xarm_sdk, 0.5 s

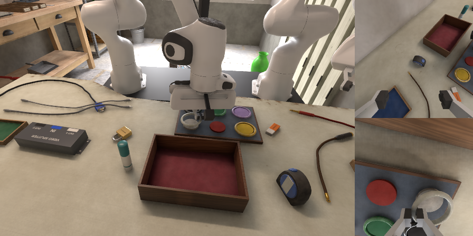R 399 6 49, 7 -1 -100, 18 -98 3, 7. L 539 334 248, 50 -47 -73, -77 -63 -13, 80. Camera 903 -24 444, -77 -7 -63, -10 100 1
right.set_servo_cartesian([398.7, 6.2, 49.5, 178.4, -4.0, 10.2])
right.set_gripper_position(76)
left.set_servo_cartesian([538.9, 334.1, 247.9, -170.0, -42.2, -57.5])
left.set_gripper_position(850)

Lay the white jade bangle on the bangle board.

right.set_servo_cartesian([398.8, 6.5, 32.3, 177.9, -3.9, 10.3])
right.set_gripper_position(48)
left.set_servo_cartesian([538.9, 334.0, 247.9, -170.1, -42.2, -57.5])
